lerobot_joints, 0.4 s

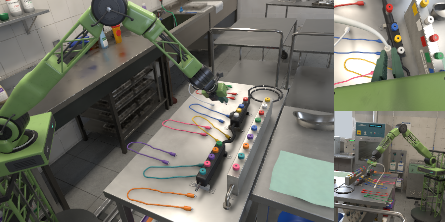R joints 9 49 93 80 17 49, 1060 -86 144, 58 20 -79, 64 -71 30, 12. Torso joints 774. Base. Camera 565 -1117 829, 16 83 -53, 96 -26 -12
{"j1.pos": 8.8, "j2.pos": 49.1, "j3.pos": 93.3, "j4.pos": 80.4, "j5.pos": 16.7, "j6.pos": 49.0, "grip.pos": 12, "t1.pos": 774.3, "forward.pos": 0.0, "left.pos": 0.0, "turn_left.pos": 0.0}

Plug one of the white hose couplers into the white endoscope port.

{"j1.pos": 10.9, "j2.pos": 51.1, "j3.pos": 93.6, "j4.pos": 111.0, "j5.pos": 21.6, "j6.pos": 41.4, "grip.pos": 0, "t1.pos": 774.3, "forward.pos": 0.1, "left.pos": -0.1, "turn_left.pos": 0.0}
